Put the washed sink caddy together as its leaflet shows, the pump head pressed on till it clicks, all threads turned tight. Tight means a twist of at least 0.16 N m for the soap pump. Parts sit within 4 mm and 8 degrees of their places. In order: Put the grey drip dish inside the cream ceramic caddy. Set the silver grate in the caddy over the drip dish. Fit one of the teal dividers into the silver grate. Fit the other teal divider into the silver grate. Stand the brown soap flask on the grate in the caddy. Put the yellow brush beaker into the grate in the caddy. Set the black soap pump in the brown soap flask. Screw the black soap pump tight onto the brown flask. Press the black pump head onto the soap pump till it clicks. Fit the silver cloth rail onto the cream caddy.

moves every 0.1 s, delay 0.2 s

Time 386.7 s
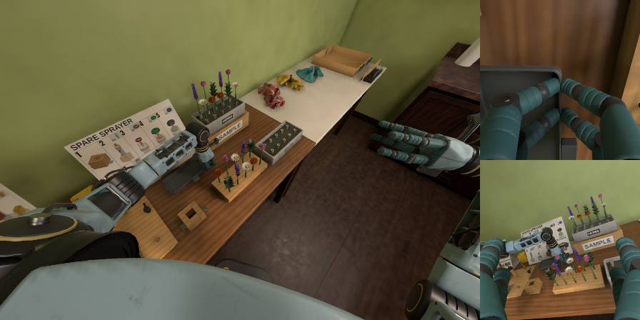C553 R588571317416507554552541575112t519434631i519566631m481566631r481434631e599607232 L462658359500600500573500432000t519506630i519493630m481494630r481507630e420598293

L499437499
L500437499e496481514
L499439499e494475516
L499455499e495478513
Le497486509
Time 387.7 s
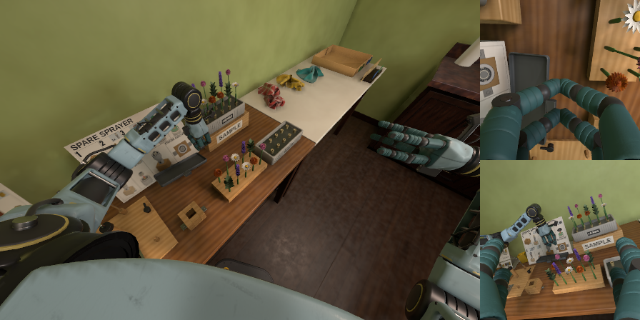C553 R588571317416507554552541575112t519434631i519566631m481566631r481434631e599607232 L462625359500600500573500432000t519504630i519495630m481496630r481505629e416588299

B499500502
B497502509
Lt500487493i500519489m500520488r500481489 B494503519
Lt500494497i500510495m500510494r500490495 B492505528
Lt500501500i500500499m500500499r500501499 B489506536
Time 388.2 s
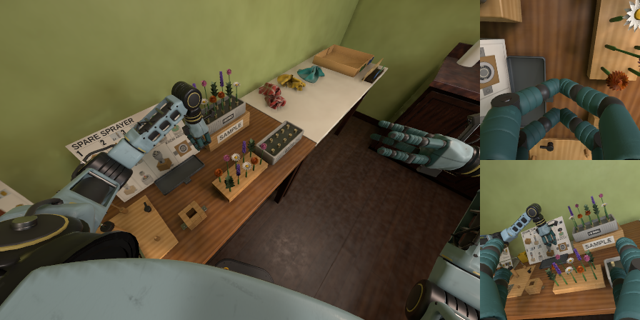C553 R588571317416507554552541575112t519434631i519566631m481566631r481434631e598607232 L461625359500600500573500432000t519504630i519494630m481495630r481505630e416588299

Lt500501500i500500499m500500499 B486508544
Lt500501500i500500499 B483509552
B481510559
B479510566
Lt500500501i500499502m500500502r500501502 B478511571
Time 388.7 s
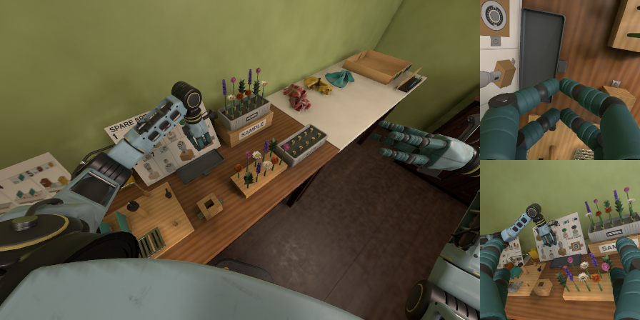C553 R588571316416507554552541575112t519434631i519566631m481566631r481434631e597607233 L462625358500600500573500432000t519506630i519492630m481493630r481507629e413588296

B476512575
Li500500501m500501501 B475513577
Lt500499500i500503500r500498500 B475513580
Lt500496498i500507497m500507496r500494497 B475512581
Lt500489494i500517491m500518490r500483491 B474512581
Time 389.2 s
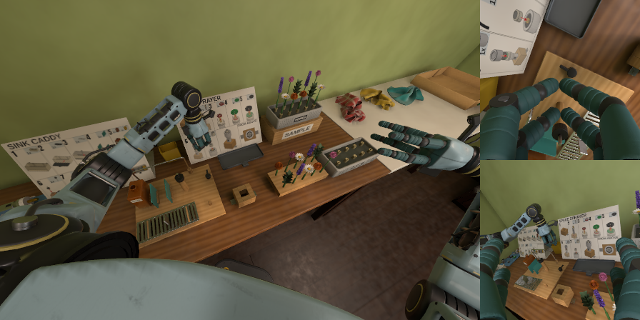C553 R588571316416507554552541575112t519434631i519566631m481566631r481434631e599607232 L462625358500600500573500432000t519507631i519491631m481493631r481509631e416588299

Lt500483490i500525484m500526483r500475484 B474513579
Lt500490494i500515491m500516491r500484491 B475513577
Lt500497498i500505497m500506497r500495497 B476512574
Lt500501500i500500499m500501499r500499499 B478511570
Lr500499499 B480510565
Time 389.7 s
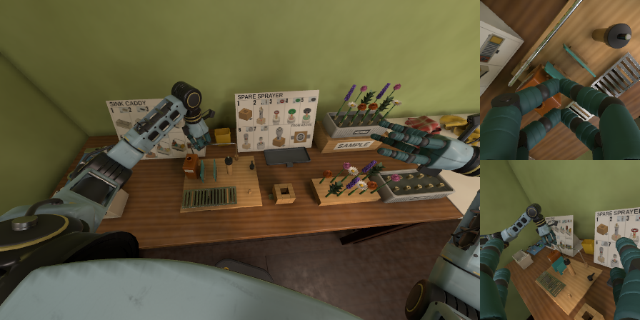C553 R589571317416507554552541575112t519434631i519566631m481566631r481434631e598607234 L462625359500600500573500432000t519505629i519494630m481496630r481506630e413588296

B482509559
B484509552
B486508544
B489506535
Lt500499500 B492504527
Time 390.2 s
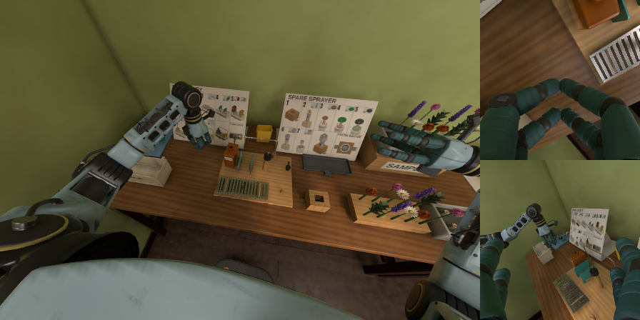C553 R589571317416507554552541575112t519434631i519566631m481566631r481434631e598607233 L462625359500600500573500432000t519506630i519492630m481494630r481508630e415588298

Li500502500 B494503518
Lt500498500i500504499m500504499r500497499 B497502509
Lt500491495i500514493m500514492r500486493
Lt500499501i500501501m500499501r500500501
Lt500500501
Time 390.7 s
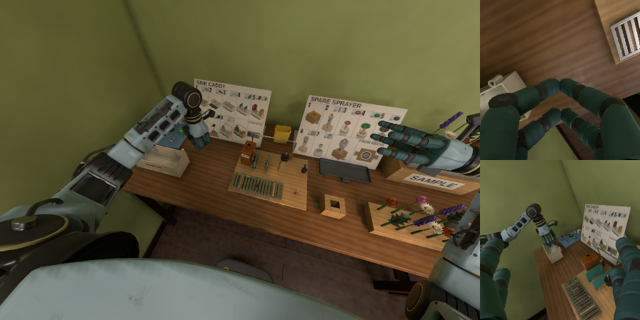C553 R589571317416507554552541575112t519434631i519566631m481566631r481434631e599607233 L462625359500600500573500432000t519506630i519493630m481495630r481508630e417588300

hold
Li500502500r500499500
Lt500498498i500503498m500502498r500498498
Lt500491495i500514493m500513493r500487493
L500500499t500486492i500521487m500521487r500479488
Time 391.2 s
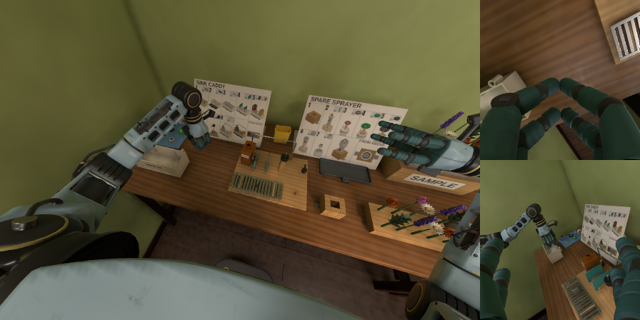C553 R588571317416507554552541575112t519434631i519566631m481566631r481434631e599607232 L462625359500600500573500432000t519506631i519492631m481493631r481508631e416588299

Lt500493497i500511494m500511495r500490495
Lt500499500i500502499m500501500r500499500
Lt500500499i500501499
Lt500500499m500501499r500499499
Lr500499499
L498500498500501500500t500499500
L494501496500503500500r500498499
L487504491501507500500t500498500e483494494
L476508484501513500500e470491486
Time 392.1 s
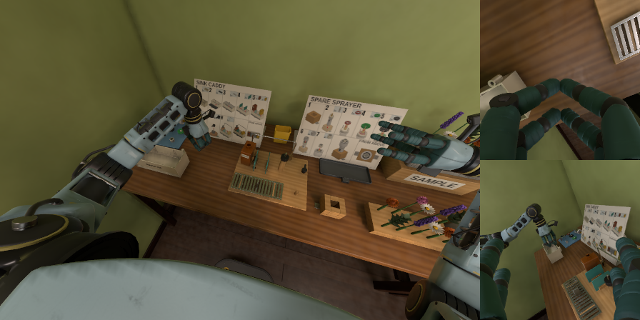C553 R588571317416507554552541575112t519434631i519566631m481566631r481434631e599607232 L462625358500600500573500431000t519507630i519493630m481494630r481508630e416588299

L466512477501518500500e461489478
L460515473501521501500i500503499m500502499e458488472
L459515473501521501500
L461515475501521501500m500503499r500497499
L464513476501520500500
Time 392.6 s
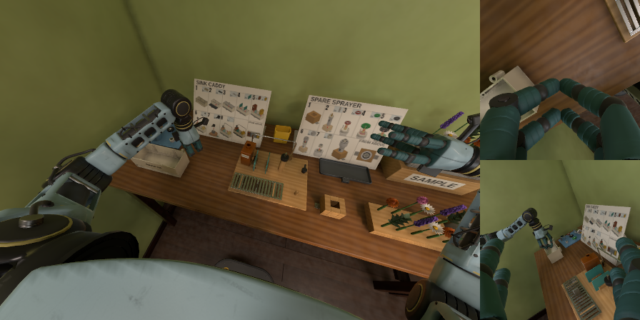C553 R589571317416507554552541575112t519434631i519566631m481566631r481434631e599607232 L452629353500600502560501420000t519506630i519493630m481494630r481508630e404585293

L466512477501519500500
L466512477501518501500
L466512478500518501500t500498499
L466512478500518501500
L467512478501518501500
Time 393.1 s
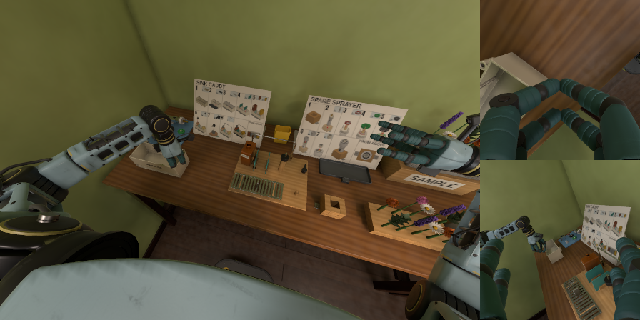C553 R589571317416507554552541575112t519434631i519566631m481566631r481434631e599607232 L436635343499600504533504406000t519506630i519493630m481494630r481508630e388575279

L467511478501518500500
L467512477501518500500
L465512477501519500500
L462514475501521501500
L460516474501522501500m500503499
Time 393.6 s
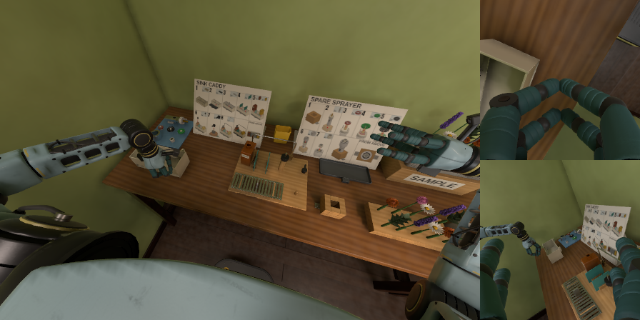C553 R589571317416507554552541575112t519434631i519566631m481566631r481434631e599607233 L423641334500600506509506401000t519506630i519493630m481494630r481508630e381556272

L463516476501521501500
L470516480501518501500r500497499
L480518486501515501500
L488518491501512501500
L495513495500508500500
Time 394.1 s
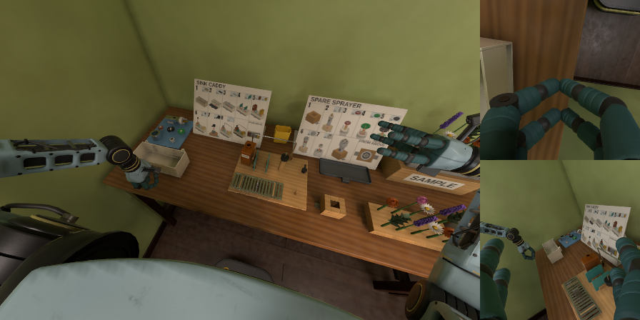C553 R589571317416507554552541575112t519434631i519566631m481566631r481434631e599607233 L409647326501600507480507402000t519506630i519493630m481494630r481508630e381542271

L498507497500504500500m500504499r500496499
Li500504499
hold
hold
L517495503500492500500i500503499m500503499r500497499
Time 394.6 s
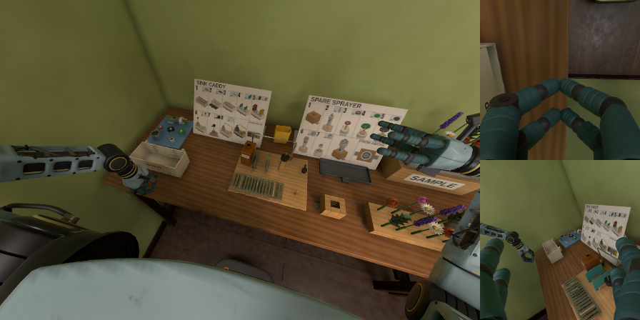C553 R589571317416507554552541575112t519434631i519566631m481566631r481434631e599607233 L407652324501600507472507404000t519506630i519493630m481494630r481508630e381544271

L534490508499485500500t500503501i500498500m500498500r500501500
L548486512499479499500t500510501i500491501m500490501r500508501
L553484513499476499500t500513501i500487501m500487501r500511501
L553483513499475499500
L552483514499476499500i500494500r500506500
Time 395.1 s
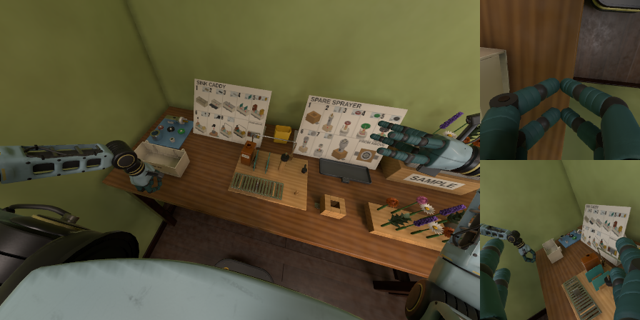C553 R589571317416507554552541575112t519434631i519566631m481566631r481434631e599607233 L417649327500600506487506401007t519512631i519489631m481490631r481511631e381553272

L548483517499476499500
L544483520499476499500
L537482525499475500500
L531481529499475500500
L525480535499475499500
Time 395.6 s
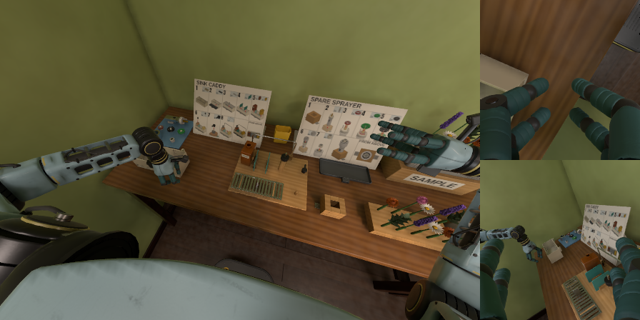C553 R589571317416507554552541575112t519434631i519566631m481566631r481434631e599607233 L437642334500600504521504402023t519520631i519481631m481481631r481519631e387575277

L519480538499475499500
L515480541499475499500
L512480541499476500500
L510481539499478500500
L509483534499480500500
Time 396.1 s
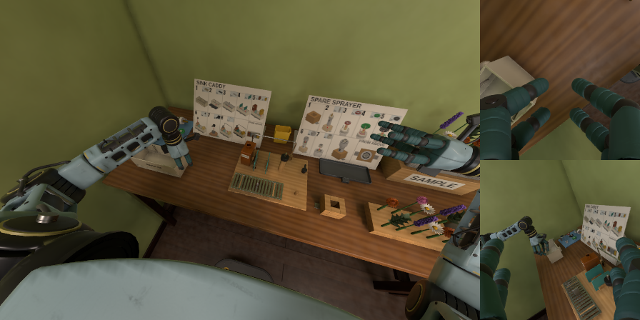C553 R589571317416507554552541575112t519434631i519566631m481566631r481434631e599607232 L445635349500600502554501416023t519520631i519481631m481481631r481519631e400586288

L507487526500485500500
L505490518500489500500
L502494510
L500497504501497500500
hold
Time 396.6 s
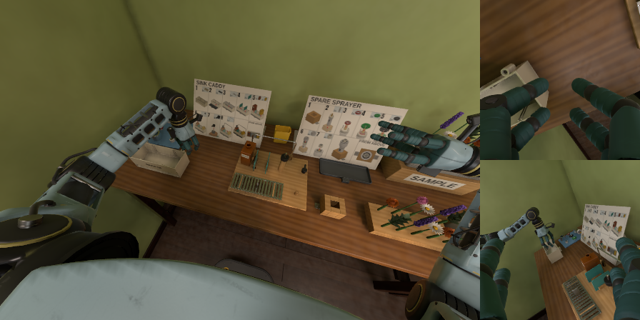C553 R588571317416507554552541575112t519434631i519566631m481566631r481434631e599607232 L448629360500600499572500430023t519520631i519481631m481481631r481519631e409586296

hold
hold
hold
hold
L500499499 B501500498
B503498492
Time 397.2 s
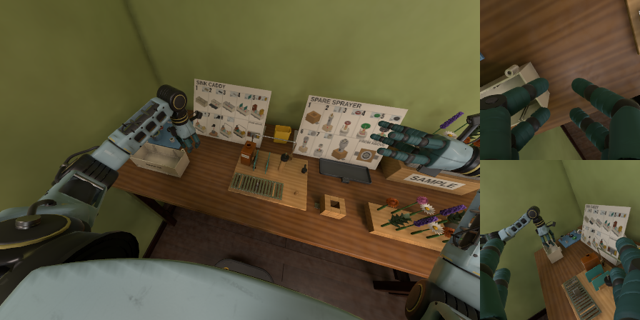C553 R588571317416507554552541575112t519434631i519566631m481566631r481434631e599607232 L449629361500600500573500432023t519520631i519481631m481481631r481519631e409586296

B505497483
B508495473
B511493464
B513491456
B515490448
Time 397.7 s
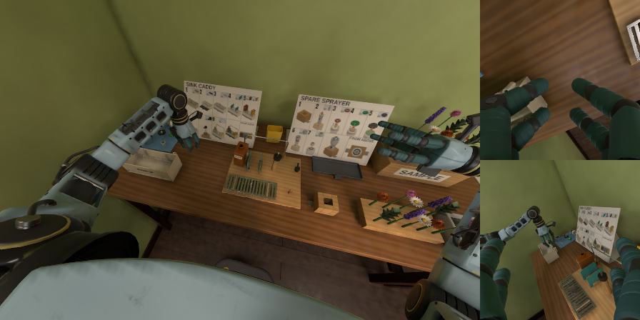C553 R589571317416507554552541575112t519434631i519566631m481566631r481434631e600607233 L449629362500600500573500432023t519520631i519481631m481481631r481519631e410586297

B517488441
B519487435
B521486430
B522485426
B522484423
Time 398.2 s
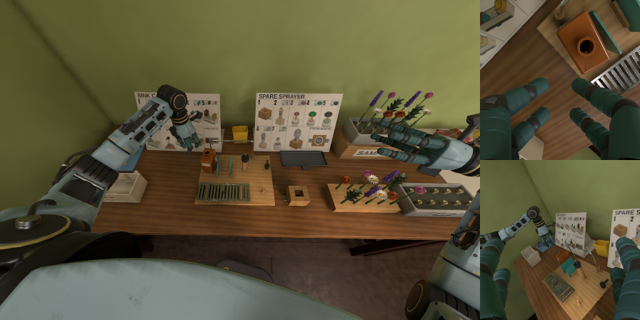C553 R589571317416507554552541575112t519434631i519566631m481566631r481434631e599607232 L449629361500600500573500432023t519520631i519481631m481481631r481519631e410586297

B523483421
B524483419
B524483419
B523484420
B522484423
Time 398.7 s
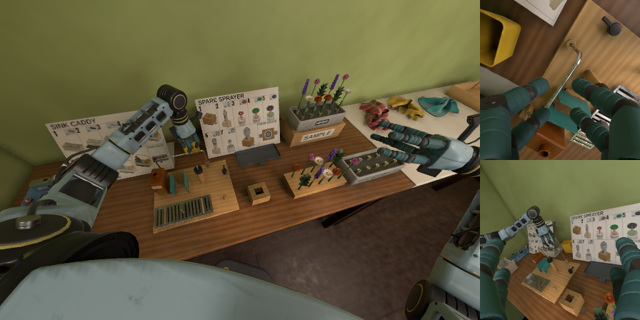C553 R589571316416507554552541575112t519434631i519566631m481566631r481434631e599607232 L449629361500600500573500432023t519520631i519481631m481481631r481519631e409586296

B521485426
B521486430
B519487435
B517488441
B515490448
